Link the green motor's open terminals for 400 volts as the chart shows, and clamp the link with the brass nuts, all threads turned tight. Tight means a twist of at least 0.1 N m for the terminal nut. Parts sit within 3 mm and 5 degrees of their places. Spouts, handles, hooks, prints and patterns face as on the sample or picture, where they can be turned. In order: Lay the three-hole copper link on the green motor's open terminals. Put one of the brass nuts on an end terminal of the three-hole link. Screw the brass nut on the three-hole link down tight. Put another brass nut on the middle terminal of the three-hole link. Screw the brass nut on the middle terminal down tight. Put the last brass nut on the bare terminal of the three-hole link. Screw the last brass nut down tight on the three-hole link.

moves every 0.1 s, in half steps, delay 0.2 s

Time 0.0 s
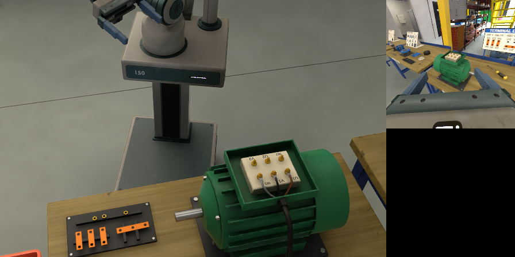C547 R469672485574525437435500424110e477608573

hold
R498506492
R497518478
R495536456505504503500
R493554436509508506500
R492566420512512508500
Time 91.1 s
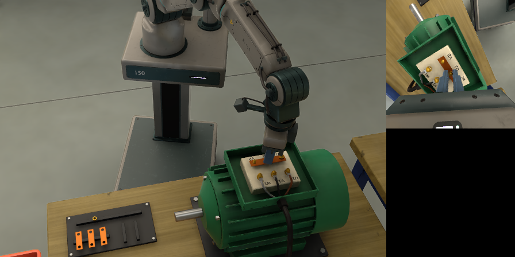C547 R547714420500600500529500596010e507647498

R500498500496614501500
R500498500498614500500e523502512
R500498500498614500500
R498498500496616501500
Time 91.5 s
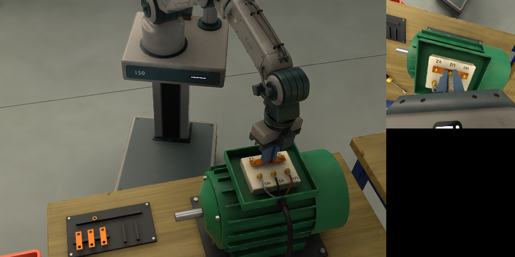C547 R547714420500600500589500546010e511647499

R498498500496616501500
R498498500496614501500
R500498500498614498500
R500498500498614498500
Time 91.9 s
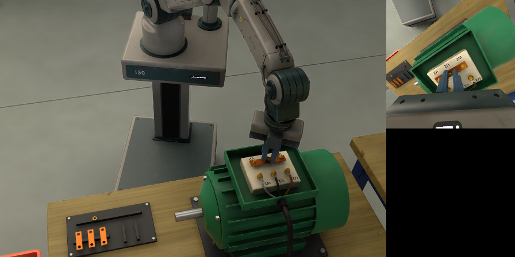C547 R547714420500600500594500467010e515648501

R500498500498614500500
R500498500496614501500
R500498500496614501500
R500498500496614501500
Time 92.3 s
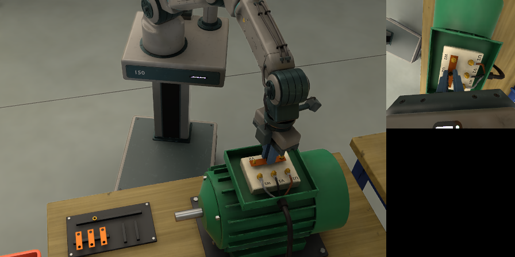C547 R547714420500600500542500409010e518649502

R500498500498614500500e520514508
R500498500498614500500
R500498500496614501500
R500498500496614501500
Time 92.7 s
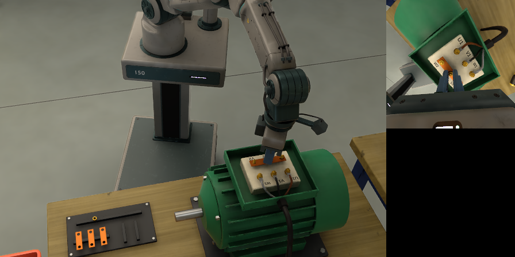C547 R547714420500600500464500407010e522651503

R500498500496608501500
R500498500498570500500
R500498502498528500500
hold
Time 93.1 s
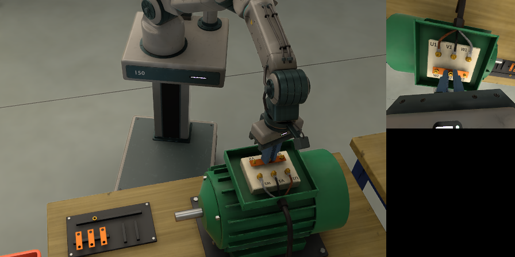C547 R547714420500600500409500458010e525653504

hold
R500498500500498500510
R500498500500488500508
R498500500502452500500
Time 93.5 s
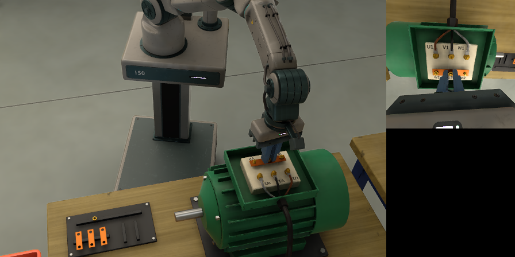C547 R547714420500600500407500463010e526653505

R498502500502414500500
R498500500502390500500
R500498500502382500500
R498500500502380502500e489494494
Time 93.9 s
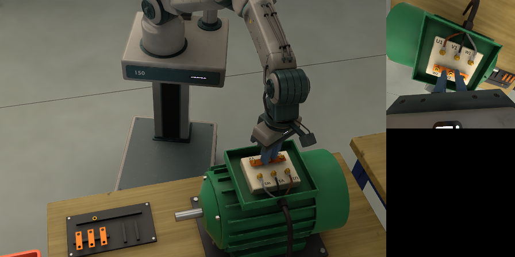C547 R547714420500600500430500429018e524652504

R500500500502382502500
R500500500502382502500
R498500500504382499500
R498500500504380499500
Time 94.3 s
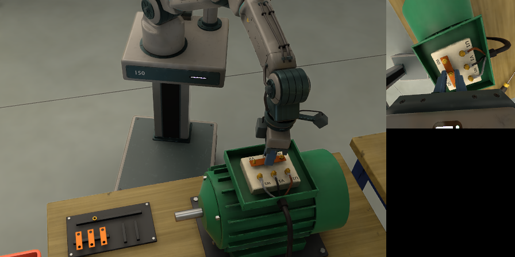C547 R547714420500600499506499400018e521650504

R500500500504380499500
R500498500502380500500
R498500500502382500500
R498500500502382502500
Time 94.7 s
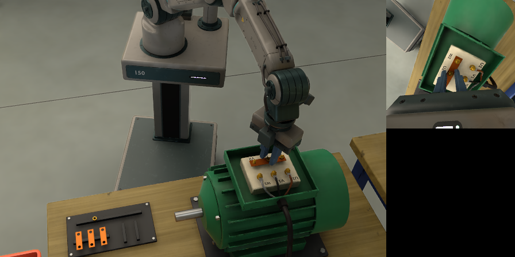C547 R547714420500600500578500438018e517649502

R500500500502382502500
R500500500502382500500
R500500500502380500500
R498500500502380502500e489498494
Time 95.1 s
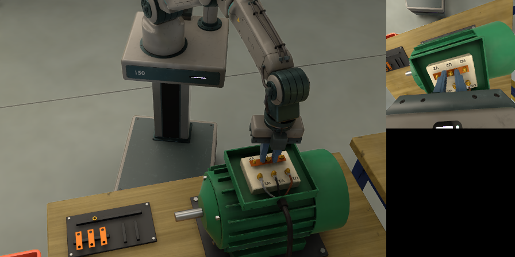C547 R547714420500600500599500516018e513648500

R500500500502382502500
R500500500502382502500
R500498500502388500500
R498498500502428500500
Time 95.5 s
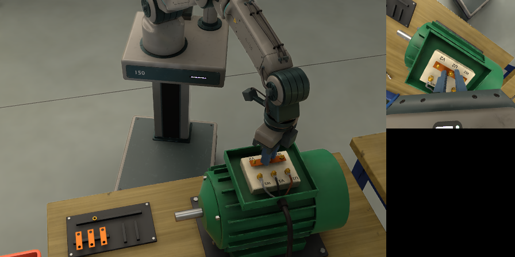C547 R547714420500600500554500584018e510647499

R500500500502470500500
R500500500
R500500500500500500482
hold
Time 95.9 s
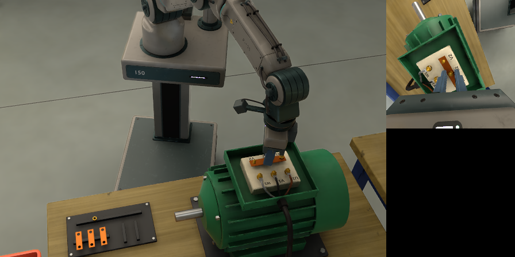C547 R547714420500600500514500599018e508647498

hold
hold
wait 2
R500498500498546500500
R500498500498594500500
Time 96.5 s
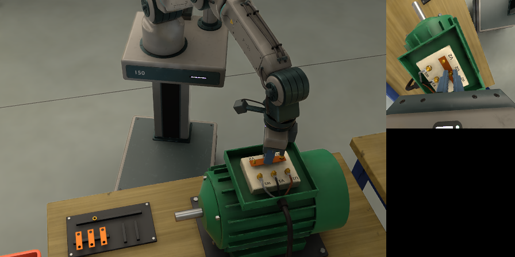C547 R547714420500600500514500599010e508647498

R500498500498618500500
R500498500496618501500
R500498500496618501500
R500498500496618499500
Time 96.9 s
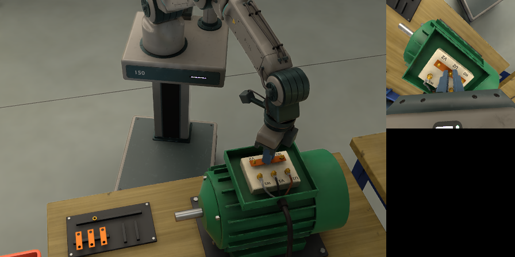C547 R547714420500600501561500579010e510647499

R500498500498618498500
R500498500496618501500
R500498500498620500500e525506511
R498498500496620501500
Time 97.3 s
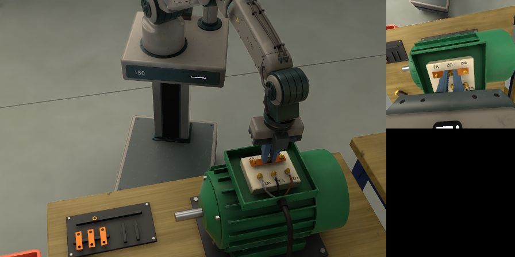C547 R547714420500600500600500508010e513647500

R498498500498618500500
R498498500498618500500
R498498500498618500500
R498498500496620501500
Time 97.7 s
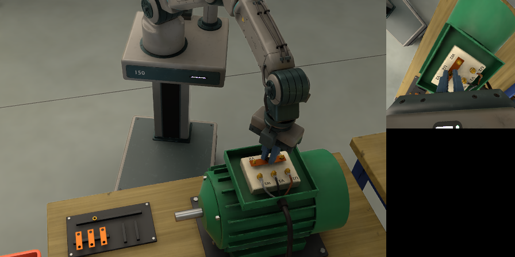C547 R547714420500600500573500432010e518649502

R498498500496620501500
R498498500496616501500
R498498500498602500500
R498498502498586500500
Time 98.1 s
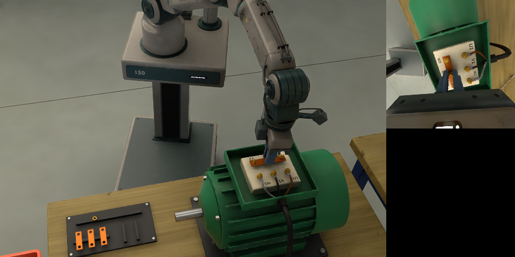C547 R547715420500600500498500400010e521650503

R498498502498566500500
R498498502498548500500
R500498502500528500500
hold
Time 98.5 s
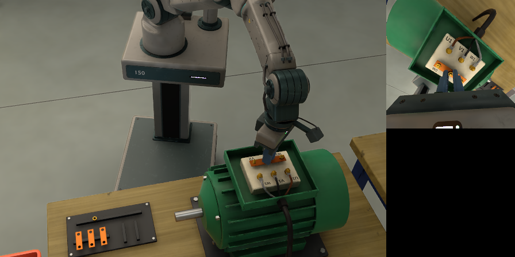C547 R547715420500600500440500420010e523651504

hold
hold
hold
R498498500500500500510
R498498500500500500509
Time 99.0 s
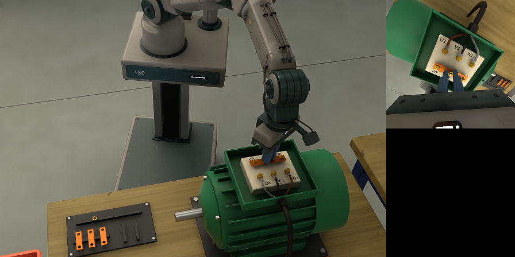C547 R547715420500600500431500428010e524652504

R498496500
R500484500
R498466500500502500507
R484450499498502500500
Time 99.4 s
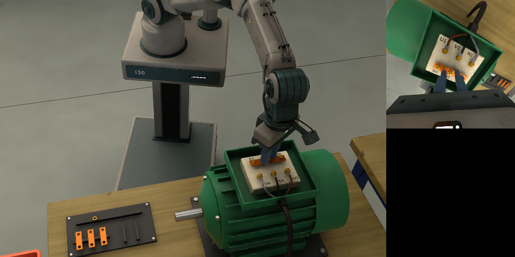C547 R547714420500600500431500428019e524652504

R465446499493502497500
R434460497484502493500e480440541
R405480497476504491500e475424558
R395496497469508490500
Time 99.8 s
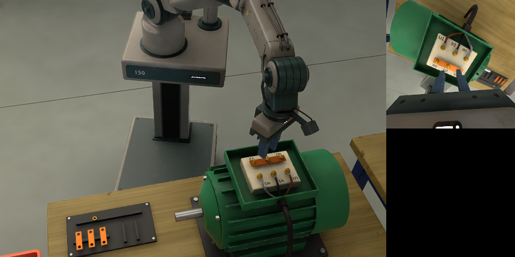C547 R544706419501600498430499428026e521648505

R397500497465510489500
R403504498463510489500
R403506498461510492500
R403510496462510494500
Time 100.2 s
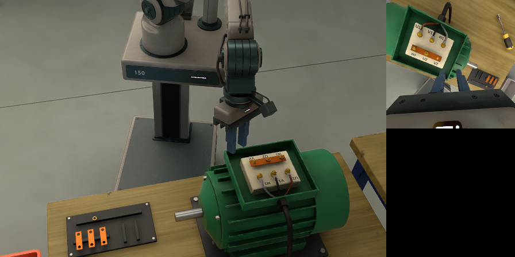C547 R524704418507597478426490433026e515633518

R401514494462510494500
R395518495467512497500
R387522495473514499500
R385528495484516503500
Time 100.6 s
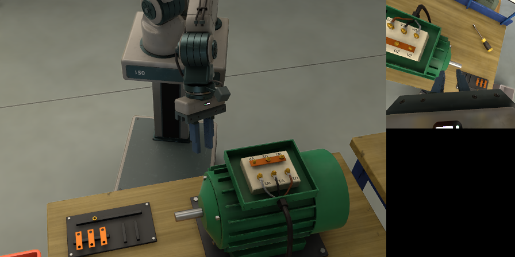C547 R505706418510587452421478443026e504622527

R384534493493516506500
R389540495499514504500
R391546494501514504500
R393554496509514502500
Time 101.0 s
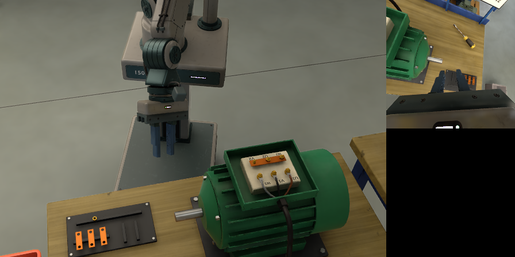C547 R481711417503580441416470455026e494620525

R399564496517514503500
R409568496527514501500
R418572499535514499500
R429576501538512496500
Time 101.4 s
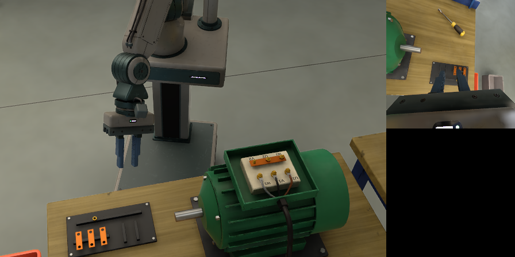C547 R460722415495584445412470462026e488624515

R436580499540512494500
R447584499539512492500
R455590499537512492500
R463598500535510493500
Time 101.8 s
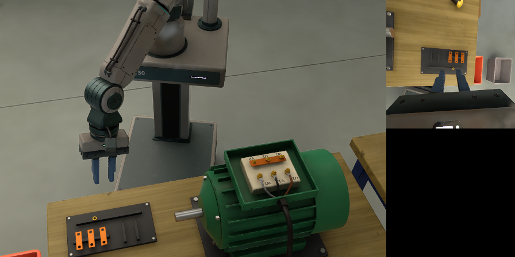C547 R445737415494595469408482464026e487639498

R469604500531508492500
R480602500523506493500
R488594500514504497500
R496570501
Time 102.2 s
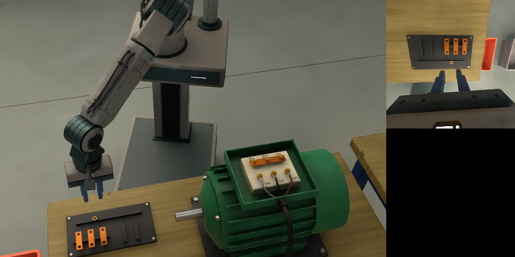C547 R437757414499600494405497468026e481659483

R498546500
R498520500
R500508500
hold
